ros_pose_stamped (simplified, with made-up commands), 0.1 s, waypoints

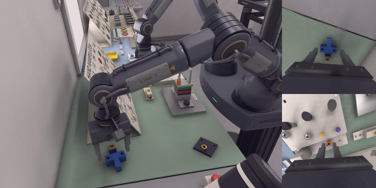R 452 -168 828, 0 0 -100, 25 97 0, 24. L 629 319 829, 0 0 -100, 97 23 0, 76. Base. Camera 587 753 1323, -10 -82 -56, -99 14 -4
right_pose: {position: {x: 0.4521, y: -0.1685, z: 0.8282}, orientation: {x: -0.125, y: -0.992, z: -0.001, w: 0.001}}
right_gripper: {position: 0.0239}
left_pose: {position: {x: 0.6290, y: 0.3186, z: 0.8288}, orientation: {x: -0.622, y: -0.783, z: -0.001, w: 0.001}}
left_gripper: {position: 0.0764}
base: {forward: 0.0000, left: 0.0000, turn_left: 0.000}

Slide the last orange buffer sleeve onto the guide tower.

right_pose: {position: {x: 0.4521, y: -0.1689, z: 0.8122}, orientation: {x: -0.129, y: -0.992, z: -0.003, w: 0.000}}
right_gripper: {position: 0.0249}
left_pose: {position: {x: 0.6289, y: 0.3182, z: 0.8289}, orientation: {x: -0.621, y: -0.784, z: -0.003, w: 0.000}}
base: {forward: 0.0008, left: 0.0003, turn_left: 0.000}
